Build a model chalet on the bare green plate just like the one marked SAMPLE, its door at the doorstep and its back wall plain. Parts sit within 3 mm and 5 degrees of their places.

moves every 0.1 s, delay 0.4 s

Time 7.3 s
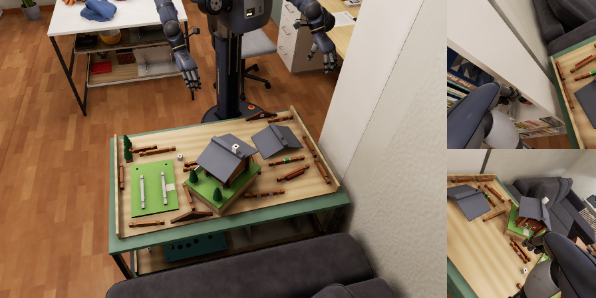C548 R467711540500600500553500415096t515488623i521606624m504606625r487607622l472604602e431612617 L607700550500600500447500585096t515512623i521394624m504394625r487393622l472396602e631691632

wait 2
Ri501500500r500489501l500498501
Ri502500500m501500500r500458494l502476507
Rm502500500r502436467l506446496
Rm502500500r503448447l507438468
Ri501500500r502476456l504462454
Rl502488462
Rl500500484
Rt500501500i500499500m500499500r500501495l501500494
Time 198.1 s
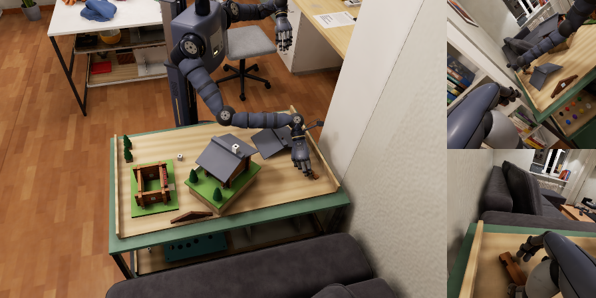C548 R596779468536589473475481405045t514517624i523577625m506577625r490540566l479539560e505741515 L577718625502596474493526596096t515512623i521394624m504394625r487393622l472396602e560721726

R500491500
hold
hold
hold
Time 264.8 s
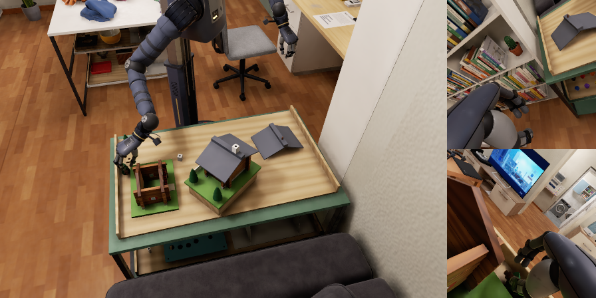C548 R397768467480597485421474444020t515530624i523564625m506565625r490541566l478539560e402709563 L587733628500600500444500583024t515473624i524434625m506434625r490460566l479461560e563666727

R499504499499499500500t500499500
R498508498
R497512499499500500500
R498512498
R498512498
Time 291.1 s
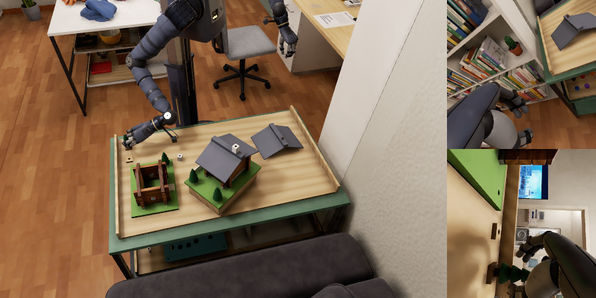C548 R393770506423558528453480414044t515517624i524577625m507576625r490540566l479539560e402707573 L587733629500600500444500583024t515473624i524434625m506434625r490460566l479461560e563666727

Ri500496500m500495500
R500500500t500504500i500496500m500495500
Rt500504500i500496500m500495500
Rt500505500i500496500m500494500
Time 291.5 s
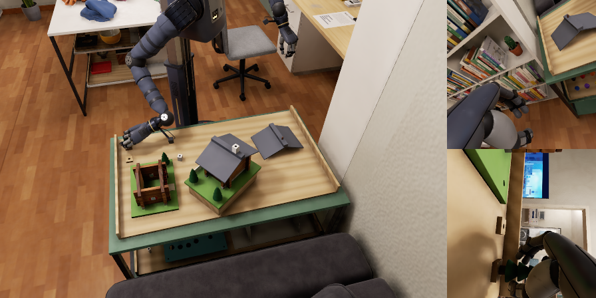C548 R389773508423558528453480414035t515522624i524572625m507571625r490540566l479539560e401707574 L587733629500600500444500583024t515473624i524434625m506434625r490460566l479461560e563666727

Rt499500500i500496501m500500499
Ri500496500
Ri500494500
Ri499493500
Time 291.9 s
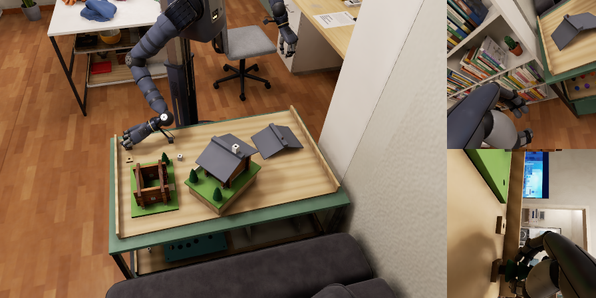C548 R389773508423558528453480414026t515526625i524567625m507566626r490540566l479539560e401707574 L587733629500600500444500583024t515473624i524434625m506434625r490460566l479461560e563666727

R500500500500499500500t500504499i499499499
Rt501511497i499497498m499497499r500500499l500500499
Rt502518496i499494497m499494498r500500497l501500497
R500498500t502520495i499491497m499492497e497498498
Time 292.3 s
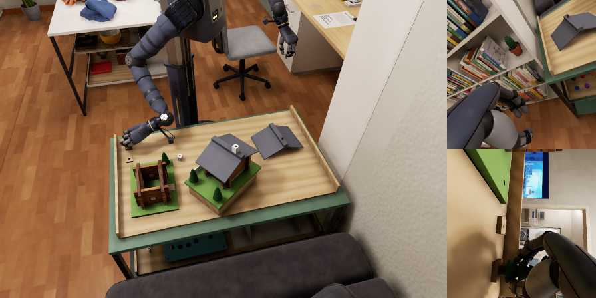C548 R389773508423558528453480414025t515524625i524562626m507566625r490540566l479539560e401707574 L587733629500600500444500583024t515473624i524434625m506434625r490460566l479461560e563666727

R500491500t501514497i499492498m500494498r500500497l501501497e495495499
R501484499t501512497m500493498r500500497l501500497e494493500
R503482493r500500497
R507482486r500500497l500500498
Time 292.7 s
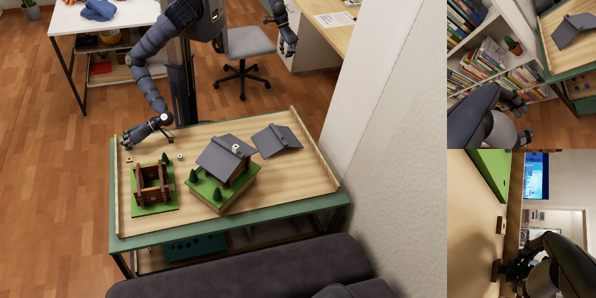C548 R389773508423558527454480413022t515528624i524563625m506566625r490540564l479539558e401706574 L587733629500600500444500583024t515473624i524434625m506434625r490460566l479461560e563666727

R511481476500495499500
R514480470501489498500t501513497r500501497l500500498
R512481472502481494500
R509483478504474489500l500501498e480473513
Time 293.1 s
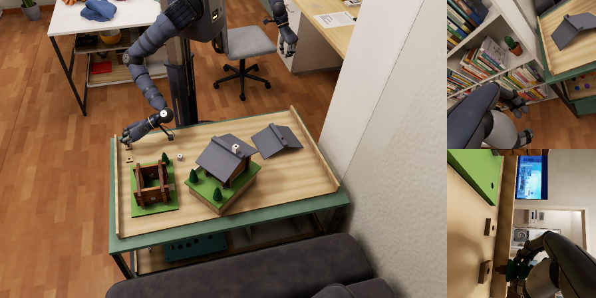C548 R390766506423558527454480413021t515528624i524562626m506566625r490540561l480539555e399704574 L587733629500600500444500583024t515473624i524434625m506434625r490460566l479461560e563666727

R506487483506471488500t502514496i498492497r499501498e483473526
R505490486506470489500t502517495i498491497m500493497e481467521
R505494488504468494500t502519495i498490497m500492497r499501499l500501499e481464515
R506498489500467499500t502519494m500491496r500502499e492478523
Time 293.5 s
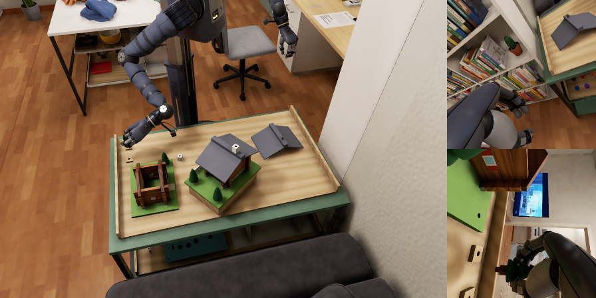C548 R395759493423563512472484405021t515527624i524562625m506565625r491541558l479539553e395700569 L587733628500600500444500583024t515473624i524434625m506434625r490460566l479461560e563666727

R505502490494468502500l500501499e503494531
R505505492490470504500
R505508493490473504500
R505511491491475503500
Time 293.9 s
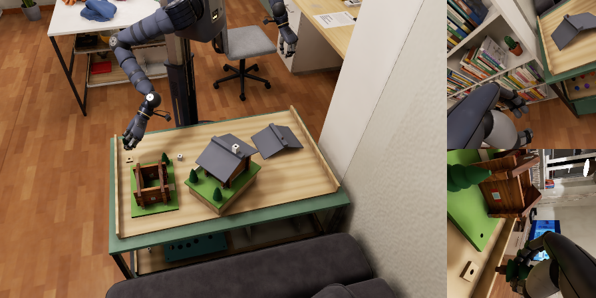C548 R398755486431571484516493402021t515528624i524562625m506565625r490542556l478541551e387687577 L587733629500600500444500583024t515473624i524434625m506434625r490460566l479461560e563666727

R505513490492478502500
R505518490496482501500
R506523492499486501500e567560509
R507522494500492500500
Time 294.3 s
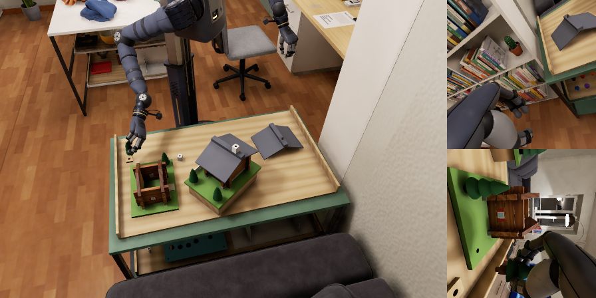C548 R401757480442563448555483418021t515528624i524562626m506565625r490543556l478542551e390687588 L587733629500600500444500583024t515473624i524434625m506434625r490460566l479461560e563666727

R507517493e520519492
R503511495500499500500t501514496i499492497m500493497e506507493
Rt501512497m500494498e501502497
hold
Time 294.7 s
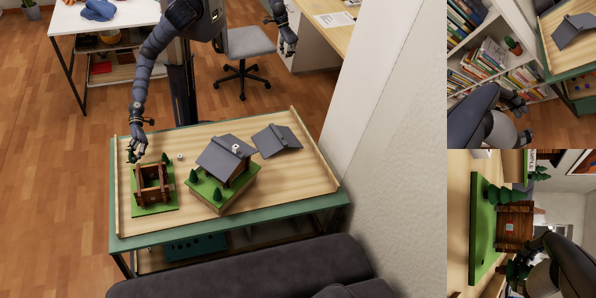C548 R404764475456558432574480435021t515528624i524562626m506565625r490543556l478542551e412709596 L587733629500600500444500583024t515473624i524434625m506434625r490460566l479461560e563666727

Rt501513497i498493498
hold
R500501498501500498500e490494496
R499502496504500497500e477487492
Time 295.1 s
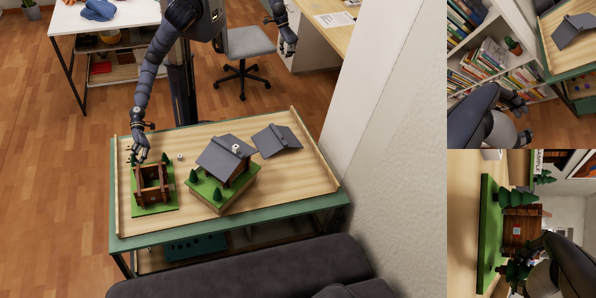C548 R405768473457558431575480437021t514527624i524562625m507565625r490543556l478542551e418714594 L587733628500600500444500583024t515473624i524434625m506434625r490460566l479461560e563666727

R498503495507500496500e460474484
R499503495509500496500
R499504498508500498500t502515496i499492497m499493497
R500505500t502517495i499491497m499492497
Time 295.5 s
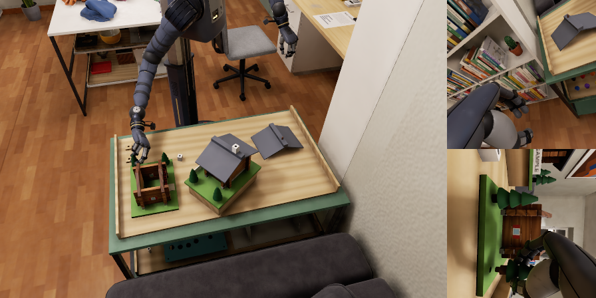C548 R405768473458560432574479436022t514527624i523562625m507565625r490543556l478542551e416713593 L587733629500600500444500583024t515473624i524434625m506434625r490460566l479461560e563666727

R500503500t502513497i499493498m500494498
R500501499m500494498
R500500498
R499500497
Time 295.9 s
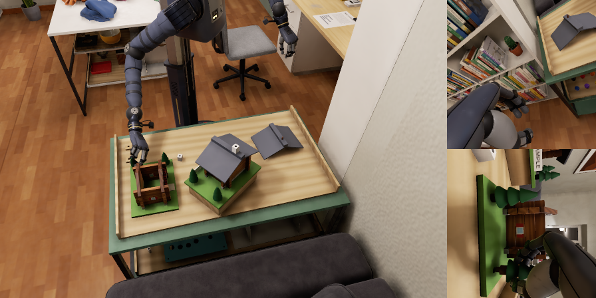C548 R405770472461569439574484434021t514527624i524562625m506565625r490543556l478542551e399701585 L587733628500600500444500583024t515473624i524434625m506434625r490460566l479461560e563666727

R500500499496500501500t502515496i499493498
R501501503491500502500t502514497
R503504507489500503500t503515496m500493497
R503505508489500503500t504517495i498492497m500492496e557535514
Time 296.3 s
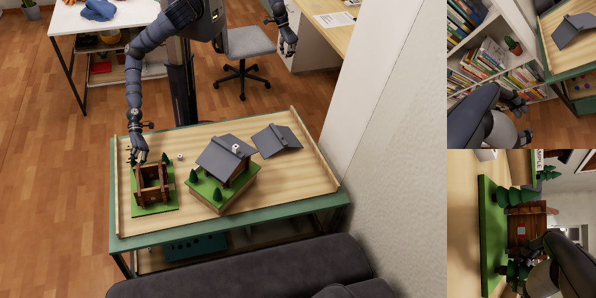C548 R405771471461569439574483434021t514527624i524562625m506565625r490543556l478542551e399702585 L587733629500600500444500583024t515473624i524434625m506434625r490460566l479461560e563666727

R502505506493500502500t504519494i498491497m500491496
R500504502497500501500
Rt504517495m499492497
Rt503513497i499494498m499494498
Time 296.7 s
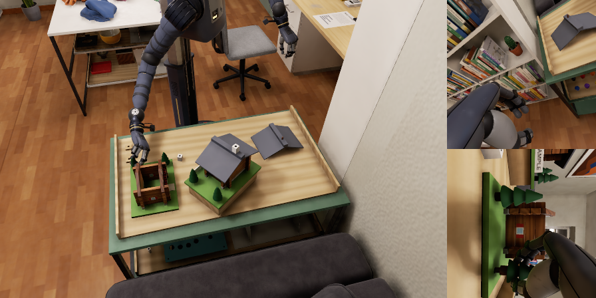C548 R405771472459559431574478437021t513527624i524561625m506565625r490543556l478542551e415714591 L587733629500600500444500583024t515473624i524434625m506434625r490460566l479461560e563666727

hold
Rm500494498
R500502500
Re498499500
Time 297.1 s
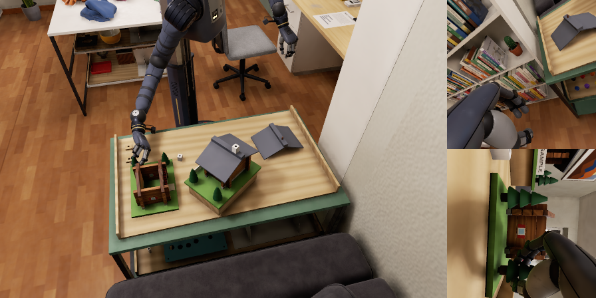C548 R405772473458556428575476438021t514528624i523561625m506565624r490543556l478542551e424719592 L587733628500600500444500583024t515473624i524434625m506434625r490460566l479461560e563666727

R500502500t502512497i499494498m500495498
Rt501505499i500498499m500498499
R501501500t500499500i500501500m500501500e498499500
Rt500498500i500502500m500502500
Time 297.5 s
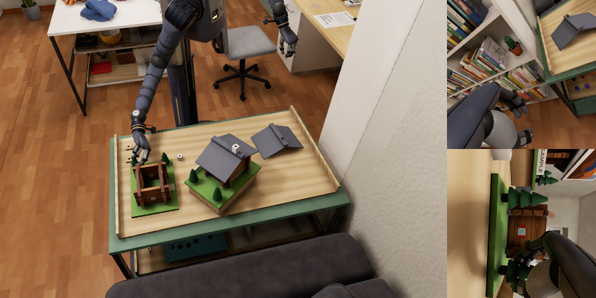C548 R405772473458556428575476438021t514527624i523562625m506565624r490543556l478542551e424719592 L587733629500600500444500583024t515473624i524434625m506434625r490460566l479461560e563666727

Rt500497500i500503500m500503500
Rt500496500i500504500m500504500
Rt501492500i500511500m500508500r500498504l500499503
Rt501494500m500506501r500499504
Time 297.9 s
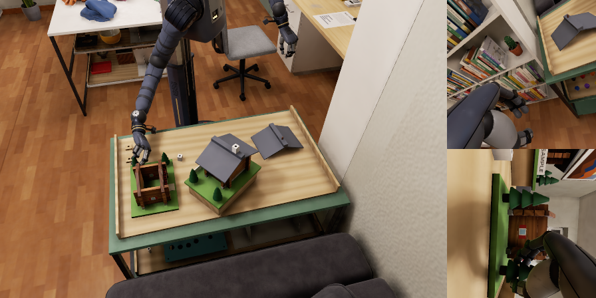C548 R405773473458556428575476438024t514526624i524563625m506566624r490543556l478542551e423718592 L587733629500600500444500583024t515473624i524434625m506434625r490460566l479461560e563666727

Rr500498507l501498506
Rr500500504l501499503
Rt501500500m500501500r500500504
Rr500500502l500500502
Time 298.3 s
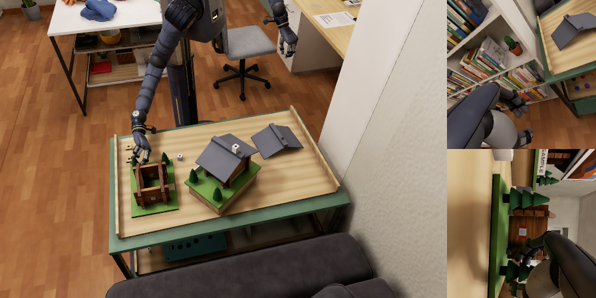C548 R405773473458556428575476438037t514520624i524570625m506572624r490542558l478541552e423718592 L587733629500600500444500583024t515473624i524434625m506434625r490460566l479461560e563666727

Rr500500502
hold
Rr500499501l500500502
R500499500r500499501
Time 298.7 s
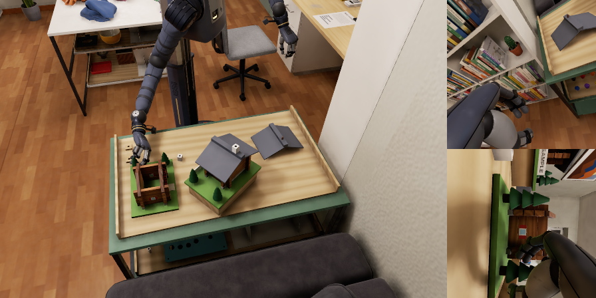C548 R405773473458556428575476438042t515518624i524575625m506575625r490541563l479540556e423718592 L587733629500600500444500583024t515473624i524434625m506434625r490460566l479461560e563666727

R502494503r500499501
R504488507l501500501e489489511
R506482511e482482516
R507477513e483481518
R510477509e487483515
